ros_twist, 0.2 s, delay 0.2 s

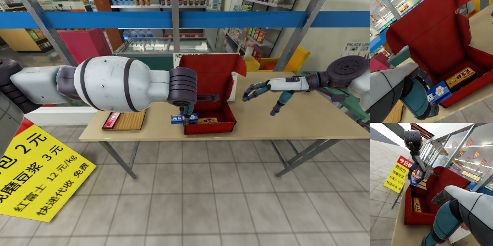R 670 -345 979, 12 28 -95, 40 87 30, 119, tips 21 -14 152, 30 129 154, 5 130 155. L 637 -4 939, 0 0 -100, -100 -8 0, 45, tips 22 -25 153, 30 -91 155, 5 -91 154. Base. Head 0 48. Camera 228 -1 1346, 67 0 -74, 0 -100 0

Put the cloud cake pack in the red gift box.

right_twist: {linear: {x: 0.000, y: 0.000, z: 0.000}, angular: {x: 0.00, y: 0.00, z: 0.00}}
right_gripper: {position: 0.119}
right_thumb: {thumb_x: 0.000, thumb_y: 0.000, thumb_z: 0.000}
right_index: {index_x: 0.000, index_y: 0.000, index_z: 0.000}
right_middle: {middle_x: 0.000, middle_y: 0.000, middle_z: 0.000}
left_twist: {linear: {x: 0.125, y: -0.190, z: -0.008}, angular: {x: 0.00, y: 0.00, z: 0.00}}
left_gripper: {position: 0.030}
left_thumb: {thumb_x: 0.000, thumb_y: 0.000, thumb_z: 0.000}
left_index: {index_x: 0.000, index_y: 0.000, index_z: 0.000}
left_middle: {middle_x: 0.000, middle_y: 0.000, middle_z: 0.000}
cmd_vel: {linear: {x: 0.000, y: 0.000}, angular: {z: 0.00}}
head: {pan: 0.00, tilt: 0.00}
